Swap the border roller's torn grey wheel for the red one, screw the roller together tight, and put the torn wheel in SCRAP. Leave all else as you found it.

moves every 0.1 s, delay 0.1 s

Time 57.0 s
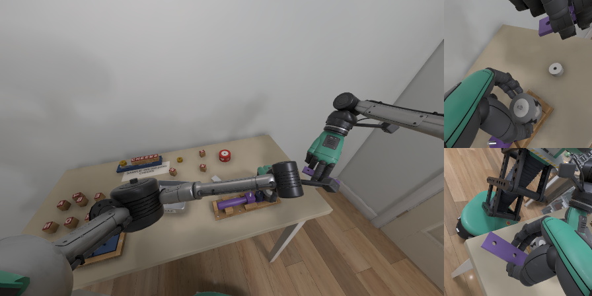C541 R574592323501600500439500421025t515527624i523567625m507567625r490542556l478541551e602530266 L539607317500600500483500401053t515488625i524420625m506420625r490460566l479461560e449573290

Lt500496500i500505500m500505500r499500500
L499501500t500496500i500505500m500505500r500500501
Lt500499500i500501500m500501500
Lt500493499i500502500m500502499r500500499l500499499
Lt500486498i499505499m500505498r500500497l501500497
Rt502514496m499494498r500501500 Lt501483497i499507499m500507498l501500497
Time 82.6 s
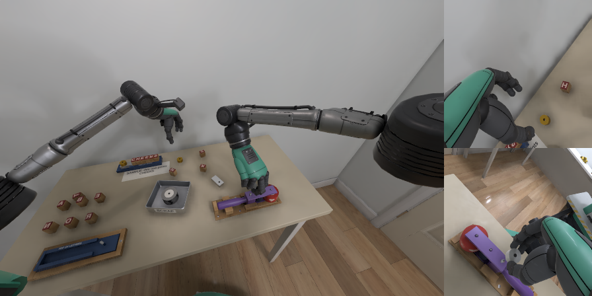C541 R519592314500600500552500414019t516529624i524564625m507563625r490542556l478542551e566527284 L452580365500600500484500401063t515492625i524415625m506414626r490460566l479461559e393553278

hold
R500501499
hold
hold
hold
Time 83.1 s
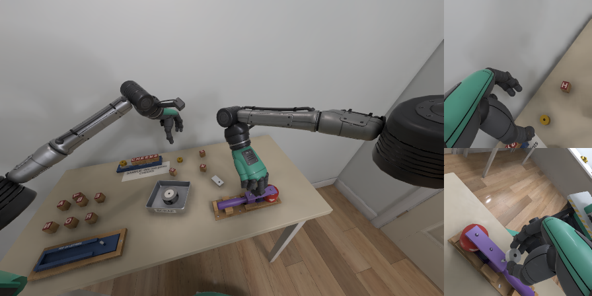C541 R519592314500600500552500414019t516529624i524564625m507563625r490542556l478542551e566528284 L452580365500600500484500401063t515492625i524415625m506414626r490460566l479461559e393553278

R500500500
R500502500
R499504500
R499505500
R499505500
R500505500
R500505500
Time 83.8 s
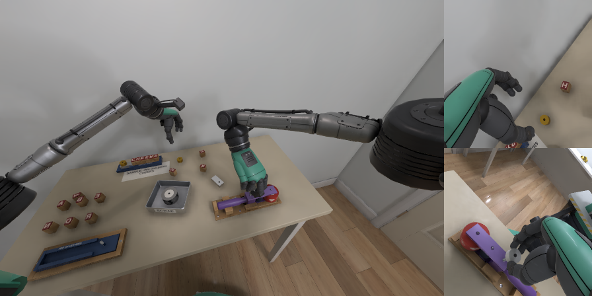C541 R518595314500600500551500414019t516529624i524564625m507563625r490542556l478542551e566529285 L452581365500600500484500401063t515492625i524415625m506414626r490460566l479461559e393553278

R500505500e497499501
R500505500
R500505500
R500506499
R500506500
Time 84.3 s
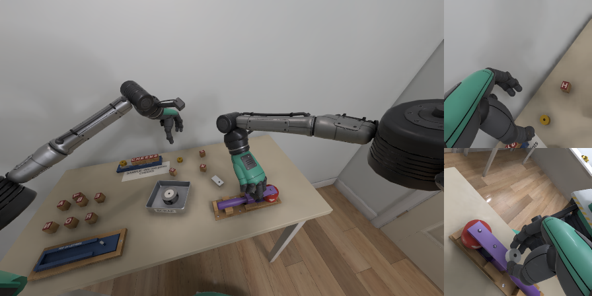C541 R518597314500600500552500414019t516529624i524564625m507563625r490542556l478542551e565529285 L452580365500600500484500401063t515492625i524415625m506414626r490460566l479461559e393553278

R500505500
R500505500
R500505499
hold
R500502500
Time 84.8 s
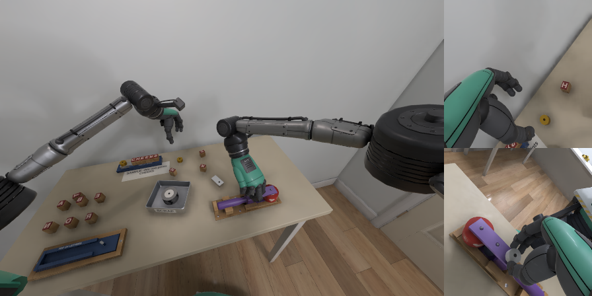C541 R518601314500600500552500414019t516529624i524564625m507563625r490542556l478542551e565531285 L452580365500600500484500401063t515492625i524415625m506414626r490460566l479461559e393553278

R500502500t499511498i499494499r500501500
hold
hold
R500500500
hold
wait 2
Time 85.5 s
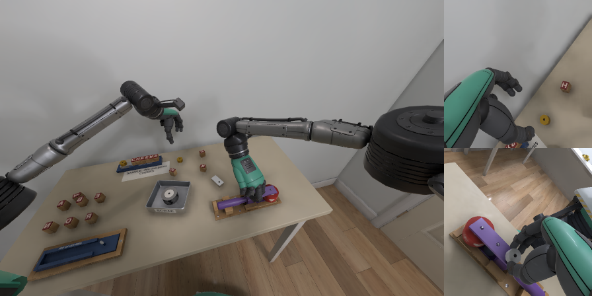C541 R518601314500600500551500414019t515529624i524563626m507563625r490543556l478542551e565531285 L452580365500600500484500401063t515492625i524415625m506414626r490460566l479461559e393554278

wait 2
R501501500500515500500
R501501500500532500500
R501501500500548500500e523507495
R501501499500557500500t502512496
R501501499500561500500e541504487
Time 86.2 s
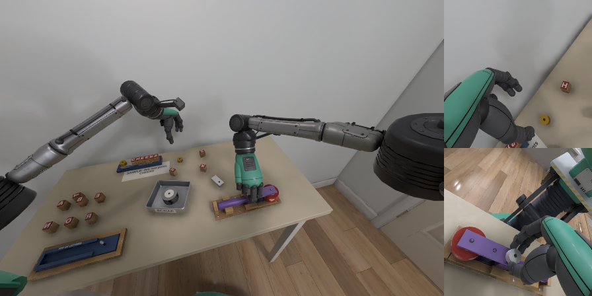C541 R518601314500600500505500400019t514529624i524563625m507563625r490543556l478542551e570533284 L452580365500600500484500401063t515492625i524415625m506414626r490460566l479461559e393553278

R501501499500561500500
R501501499500562500500e550498476
R501501499500562501500
R501501499500562501500e547491469
R501501499500561501500
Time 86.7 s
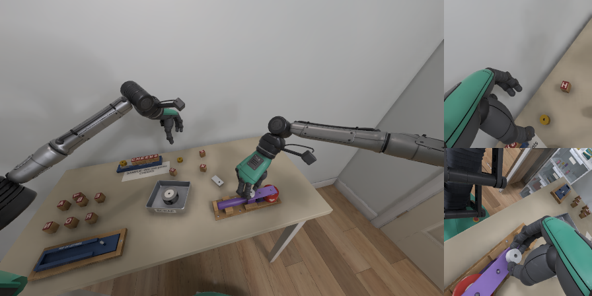C541 R518601314501600500414501449019t514529624i524563625m507563625r490543556l478542551e593534274 L452581365500600500484500401063t515492625i524415625m506414626r490460566l479461559e393554278

R501500499500557501500e531479472
R501500499500552501500e518468480
R500500499500543501500t503512497m499493497
R500500499501534501500e495462496
R500500498500529500500e493467498
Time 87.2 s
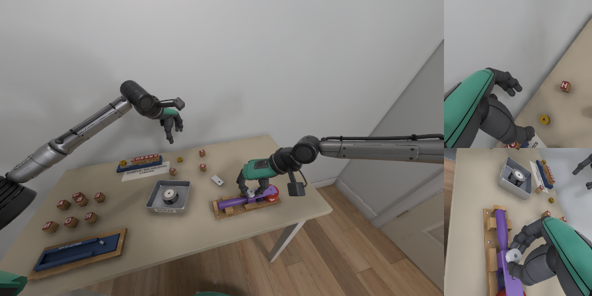C541 R519601314500600500407500536019t515529624i524563626m506563625r490543556l478542551e605521263 L452580365500600500484500401063t515492625i524415625m506414626r490460566l479461559e393553278

R500500497500527500500e498487499
R499501497499527500500e506511497 Le500502500
R499500498499528500500e508523498
R499501498500537499500e507533501
R499501498500548499500
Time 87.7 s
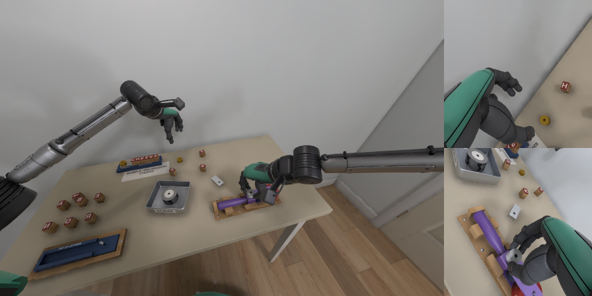C541 R518601313500600499435501576018t515529624i524563626m506563625r490543556l478542551e605518261 L452580365500600500484500401063t515492625i524415625m506414626r490460566l479461559e393554278

R499501499500556499500
R499501500500560499500e467515531
R499501500500561499500
R499501499500562499500e451509534
R499500499500562498500
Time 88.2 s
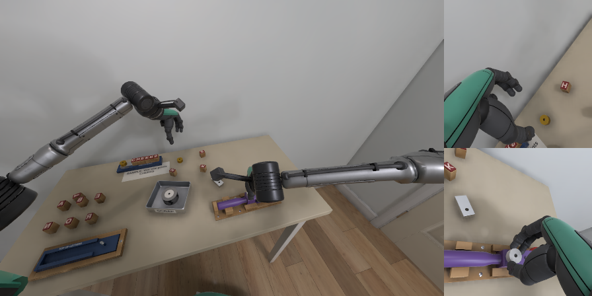C541 R518601314499600500531501595018t515530624i524563626m506563625r490543556l478542551e595530272 L452581365500600500484500401063t515492625i524415625m506414626r490460566l479461559e393554278

R499500499500561498500e449502525
R500500500499561499500e451494519
R500500500499561499500t502510497m500495498e456493514
R500499500499554499500t501505499i500498499m500498499e465491509
R500499499499543499500t499500500i500501500m500501500e475490505
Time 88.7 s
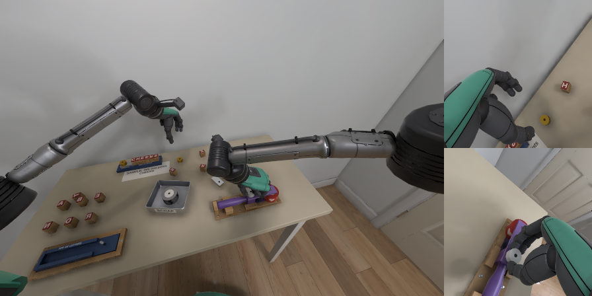C541 R518601314499600501598500518018t515530624i524563626m506563625r490543556l478542551e572530283 L452580365500600500484500401063t515492625i524415625m506414626r490460566l479461559e393554278

R500499500500527500500t500499500i500501500m500501500
Rt500498500i500502500m500501500
Rt501498500i500502500m500502500e499497500
R500499499499500500500t501496500i500504500m500504500
Rt500497500m500503500
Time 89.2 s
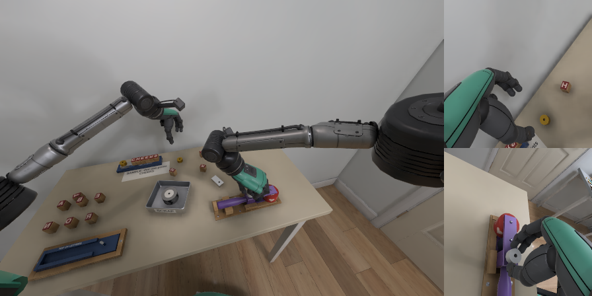C541 R518601314500600500599500486024t515527624i524566626m506566625r490543556l478542551e565527285 L452581365500600500484500401063t515492625i524415625m506414626r490460566l479461559e393554278

Ri500503500m500503500r500498504l500499504
R500500499500489500500r500499503l500499503
R500500499500474500500r500498507l501498505
R500499499500459500500l500500503
R500499499500448500500r500500504l500501503e520480493
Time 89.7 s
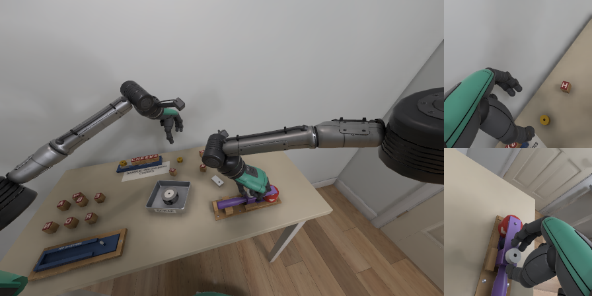C541 R518601314500600500600500510031t515524624i524570626m506569625r490541562l478540555e566525284 L452581365500600500484500401063t515492625i524415625m506414626r490460566l479461559e393554278

R500499499500442500500r500500502l500500502
R500500498500441501500r500500502e534478485
R501500498500442501500
R501499499500442501500l501500501e541484477
R500500499500441501500r500500501
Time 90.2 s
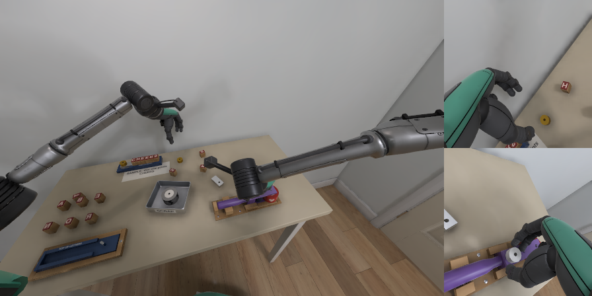C541 R518601313500600500543500590031t515524624i524570626m506569625r490540565l478540558e581516278 L452581365500600500484500401063t515492625i524415625m506414626r490460566l479461559e393554278

R500500499500441501500e540490471
R501499499500443501500l500499501e537497471
R501499499500447501500
R502500500500454501500m501500500e519501483
R501499502500461501500
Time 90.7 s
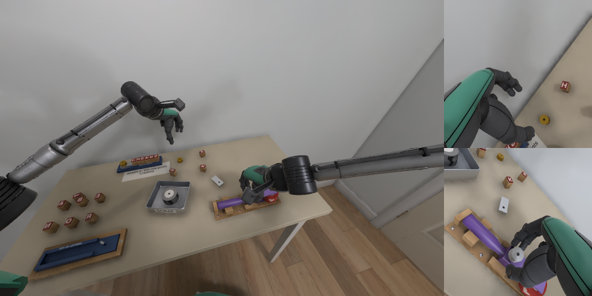C541 R518601313501600500447501585031t515524624i524570626m506570625r490540566l478539559e600511265 L452581365500600500484500401063t515492625i524415625m506414626r490460566l479461559e393554279

R501499502500467501500e495485498
R500498503501473501500e498495500
R500499502501477501500e510521499
R501501500500474500500e517540498
R502501500500469500500
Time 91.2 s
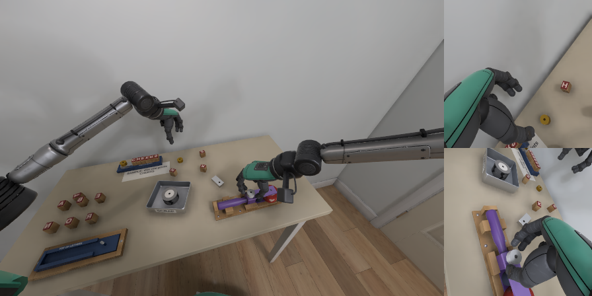C541 R518601313500600500411500546031t515524624i524570626m507570625r490540566l478539559e602511263 L452581365500600500484500401063t515492625i524415625m506414626r490460566l479461559e393554279

R501500500500461500500e504547505
R500501500500452500500
R500501500500445500500
R499500500500442500500e467519529
R499499500500441500500
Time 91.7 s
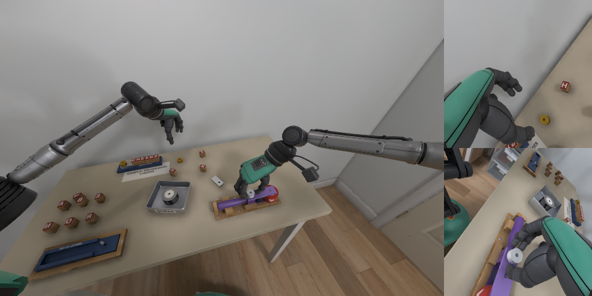C541 R519601313500600500409500459031t515524624i524570626m507570625r490540566l478539559e598534270 L452581365500600500484500401063t515492625i524415625m506414626r490460566l479461559e393554278

R499499500500441500500e454505530
R499499500500440499500
R499499500500440499500e449494523
R500500500500440499500e452491518
R501499501501441499500i500498499
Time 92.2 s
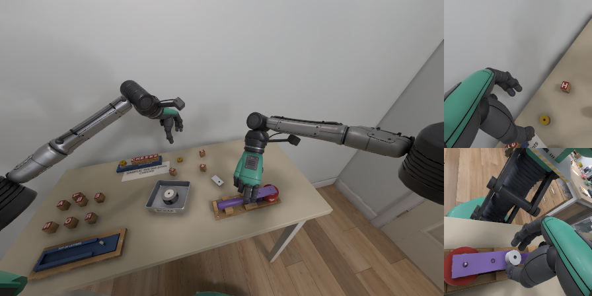C541 R518601313498600499491499400031t515524624i524570626m507570625r490540566l478539559e574534282 L452580365500600500484500401063t515492625i524415625m506414626r490460566l479461559e393554278

R501500501501447498500t500504500i500494499m500495500e468491508
R500500501501457498500i500495500
R500499501501473499500m500495500
R501499501501488499500t500499500i500496500m500495500
Rt500502500i500499500m500499500
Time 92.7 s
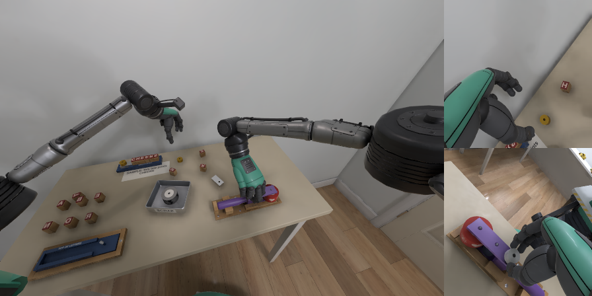C541 R518601313499600499551500414023t515527624i524565625m507564625r490540566l478539559e565531285 L452580365500600500484500401063t515492625i524415625m506414626r490460566l479461559e393554278

R501500500t500507499i499497499m499498499r500500498l501500499
Rt501511497i499497498m499498498r500500497l501500497
R500500500500510500500i499496499
R500500500500525500500t501510498i499494499m500495499r500500497l501500497
R501500500501541500500r500500497e518504496
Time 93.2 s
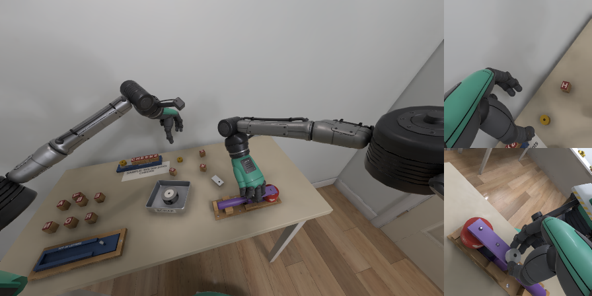C541 R518601313500600500543500410019t515529623i524564625m506563624r490540563l479539557e565531285 L452580365500600500484500401063t515492625i524415625m506414626r490460566l479461559e393554278

R501500499501553500500i499493498l501501498
R501500499500559500500t502512497r500500497l500500498e539503488
R501501499500561501500l500500498
R501501499500561500500m500496498r500501497l500500498e549499479
R501500499500561500500l500501498
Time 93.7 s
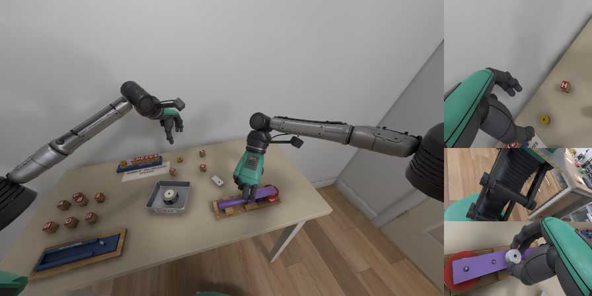C541 R518601314500600500450500413018t514529624i524562625m506562625r490540559l479539553e581534280 L452581365500600500484500401063t515492625i524415625m506414626r490460566l479461559e393554278

R501500499500561500500e548492470
R502500499501561501500r500501498l500501499
R501500499501557501500e535481470
R501500498501551501500
R500500498501544501500m500495498r499501499l500501499e512468484
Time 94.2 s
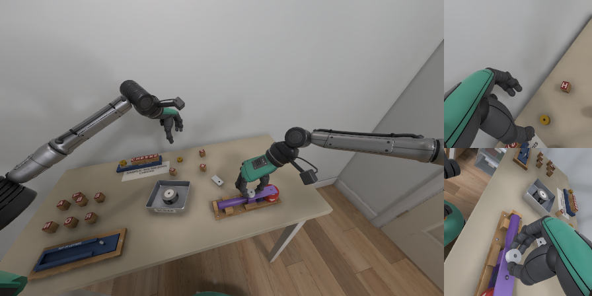C541 R519601314501600500400501500018t514529624i524563625m506563625r490542557l478541551e602529266 L452580365500600500484500401063t515492625i524415625m506414626r490460566l479461559e393554278

R500500499501536501500
R500500499500530500500
R499500498500527500500e495477499
R499500497500527500500e501496498 Le500498500
R499500497500528500500e507516497
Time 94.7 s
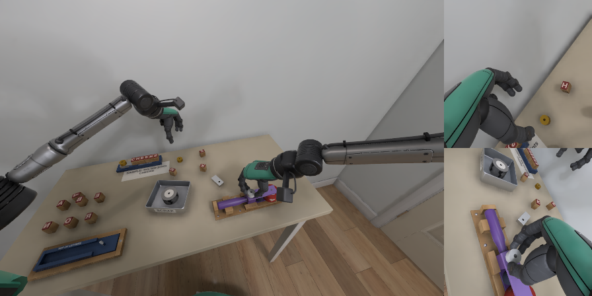C541 R519601313500600500417500556018t514529624i524562625m506563624r490542556l478542551e604514262 L452580365500600500484500401063t515492625i524415625m506414626r490460566l479461559e393554278

R499501498499532499500e509528499
R499501498500541499500
R499501499500550499500
R499501499500557499500e475515526
R499501499500560498500t504511497r500501500
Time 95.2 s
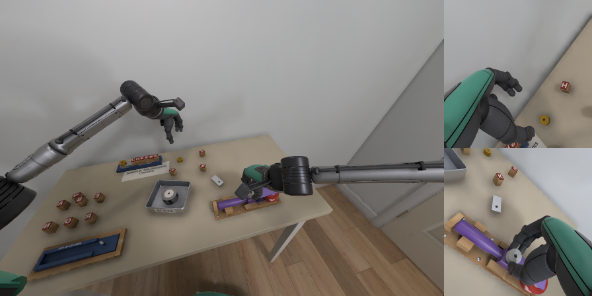C541 R518601313499600499475500597018t514529624i524563625m506563624r490542556l478542551e604524264 L452580365500600500484500401063t515492625i524415625m506414626r490460566l479461559e393553278

R498501499500561498500e452512536
R498500499500561498500e449509533
R499500499500561498500e450511527
R499500499500561498500e452502521
R499499499500561499500e454496516
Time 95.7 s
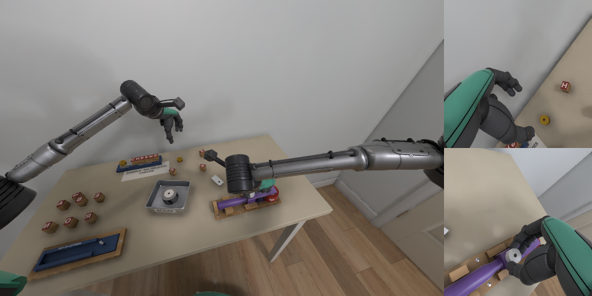C541 R518601314499600500574501567018t515530624i524563625m506563624r490543556l478542550e583530279 L452580365500600500484500401063t515492625i524415625m506414626r490460566l479461559e393553278

R499499500500559499500t502508498i499495499m500496499e462495511
R499499500499550499500t500502500i500499500m500499500e470492507
R500499500499537499500t500499500i500501500m500501500e478487504
R500499500500520500500t500499500i500501500m500501500
R500499500500507500500t501498500i500502500m500502500
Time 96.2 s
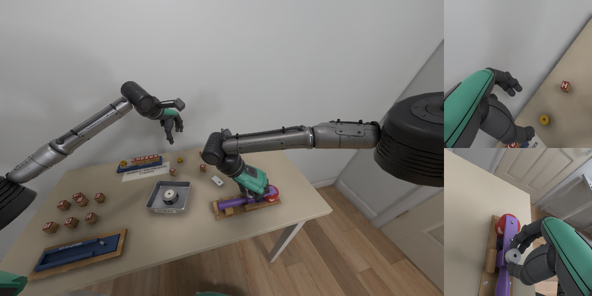C541 R518601314500600500599500487022t515528624i524565625m506564625r490543556l478542550e565526284 L452581365500600500484500401063t515492625i524415625m506414626r490460566l479461559e393553278

Rt501498500i500503500m500502500
Rt500497500i500503500m500503500
Ri500503500m500503500r500499501l500499501
Rm500503500r500500503l501497503
R500500499500495500500t500499500i500502500r500499504l500499504
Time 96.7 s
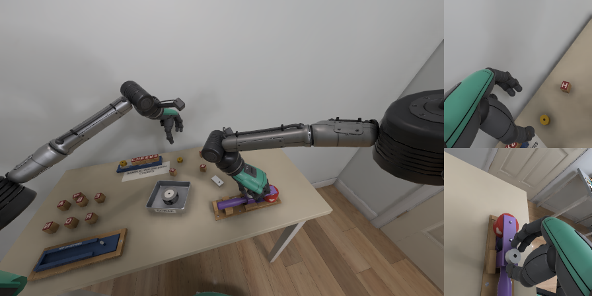C541 R518601314500600500599500486028t515525624i524568625m506568625r490542557l478541551e565526285 L452581365500600500484500401063t515492625i524415625m506414626r490460566l479461559e393553278

R500500499500482500500r500497505l500499503e502491499
R500499499500466500500r500498506l501500505
R500499499500453500500
R500499499500445500500r500501503l501500504e523479491
R500499499500442500500r500500502
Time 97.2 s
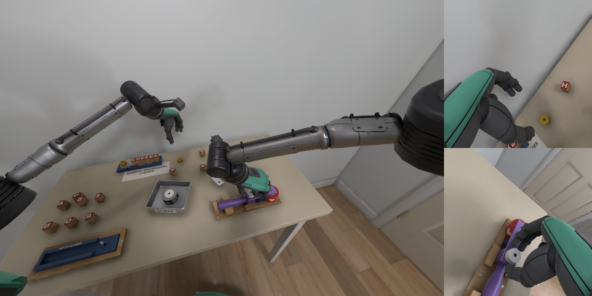C541 R518601314500600500592500538030t515524624i524570625m506569625r490540564l479539558e569521283 L452581365500600500484500401063t515492625i524415625m506414626r490460566l479461559e393553278

R500499498499441500500e535480484
R500500498499441501500e540483479
R501500499500441501500
R501498500500442501500e544487471
R501501498500443501500
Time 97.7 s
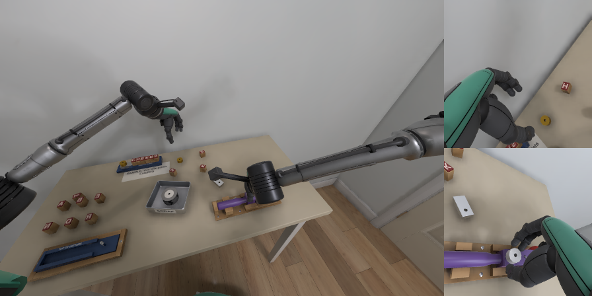C541 R518601313500600500512500599030t515524624i524570625m506569625r490540566l479539559e587512274 L452581365500600500484500401063t515492625i524415625m506414626r490460566l479461559e393553278

R500499500500446501500e540510473
R501499500500451501500e531512478
R502500501500458501500e517505486 Le499497499
R501499501500464502500
R501500502500469501500e498494499
